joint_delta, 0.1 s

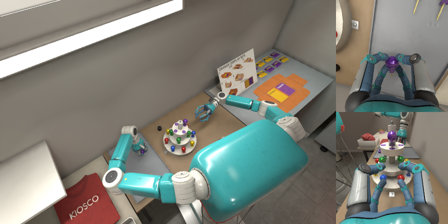R joints 41 40 -49 79 -41 62 -137, 448 -81 165, -17 97 -17, 72 0 -70, 44, tips 0 -29 123, 29 0 123, 0 29 123, -29 0 123. L joints 45 61 -52 91 85 -86 12, 434 346 80, -16 -14 -98, -92 38 10, 24, tips 0 20 123, 19 0 123, 0 -18 123, -19 0 123. Torso joints 502. Base. Camera -134 410 1163, 56 -26 -79, -45 -89 -3

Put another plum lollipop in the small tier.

R500501500501500500501501t500500500i500500500m500500500r500500500 L533477520469584450543485t500490495i485500492m500515492r514500493 B500500500
